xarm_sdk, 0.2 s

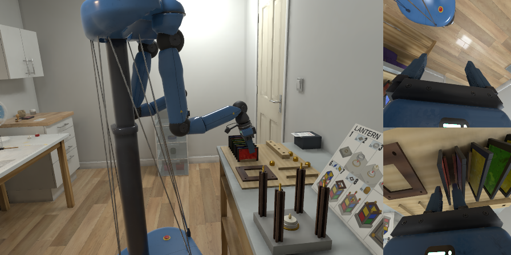R 472 -220 73, 25 -8 -97, 31 95 0, 26. L 271 244 110, 0 0 -100, 0 100 0, 94. Base. Camera -248 -1283 512, 34 91 -24, 93 -36 -5
right.set_servo_cartesian([471.9, -220.3, 73.1, 179.9, 15.0, 161.7])
right.set_gripper_position(240)
left.set_servo_cartesian([270.9, 244.1, 110.1, -179.9, 0.1, 179.7])
left.set_gripper_position(850)
base.move(0.0, 0.0, 0.0)

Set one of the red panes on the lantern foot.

right.set_servo_cartesian([471.9, -220.4, 73.4, 179.9, 15.1, 161.8])
right.set_gripper_position(5)
left.set_servo_cartesian([270.9, 244.0, 110.2, -179.9, 0.1, 179.7])
